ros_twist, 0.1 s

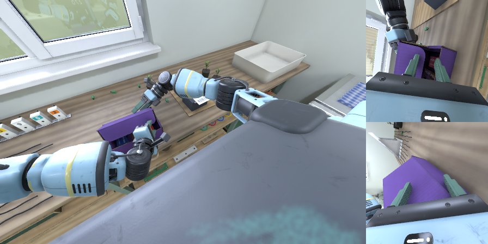R 626 -69 95, 2 85 -52, 55 -44 -71, 82. L 478 -80 115, 79 -43 -43, -47 2 -88, 39. Base. Head -32 53. Camera 148 -39 559, 51 -32 -80, -53 -85 0

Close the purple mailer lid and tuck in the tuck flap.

right_twist: {linear: {x: -0.019, y: 0.002, z: -0.013}, angular: {x: -0.20, y: -0.30, z: 0.18}}
right_gripper: {position: 0.082}
left_twist: {linear: {x: -0.032, y: -0.001, z: -0.067}, angular: {x: 0.02, y: 0.52, z: -0.02}}
left_gripper: {position: 0.039}
cmd_vel: {linear: {x: 0.000, y: 0.000}, angular: {z: 0.00}}
head: {pan: 0.00, tilt: 0.00}
